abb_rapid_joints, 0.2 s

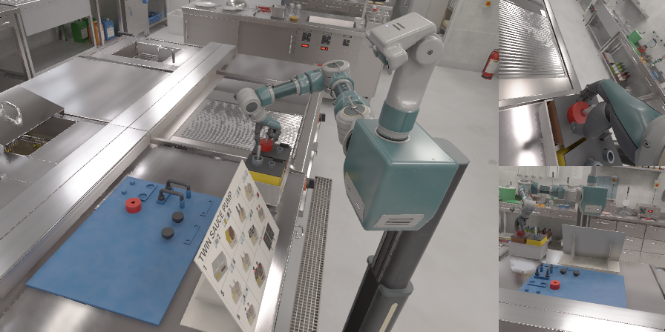R joints 71 101 -86 112 78 -111 165, 238 -529 172, -1 -1 -100, -90 -44 1, 45, tips 15 14 124, 25 71 125, 7 77 126, -10 43 56, -22 42 51. Torso joints 837. Base. Camera 475 683 892, -12 -82 -57, -99 9 8
MoveAbsJ [70.7,100.7,-85.9,111.7,77.7,-111.3,164.6], vmax, fine, tool0;
g_MoveTo 44.6;
Set_thumb [15.1,14.4,124.1];
Set_index [25.4,71.3,125.5];
Set_middle [6.5,76.7,126.0];
Set_ring [-10.1,43.4,55.6];
Set_little [-22.1,42.3,50.7];
Set_torso [836.8];
Set_base [0.0,0.0,0.0];

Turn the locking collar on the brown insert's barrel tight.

MoveAbsJ [70.8,100.7,-85.8,111.9,77.6,-111.3,164.3], vmax, fine, tool0;
g_MoveTo 47.0;
Set_thumb [15.0,12.5,124.0];
Set_index [25.3,72.7,125.5];
Set_middle [6.5,78.1,126.0];
Set_ring [-10.4,42.8,55.9];
Set_little [-21.5,41.8,51.0];
Set_base [0.1,0.0,0.0];
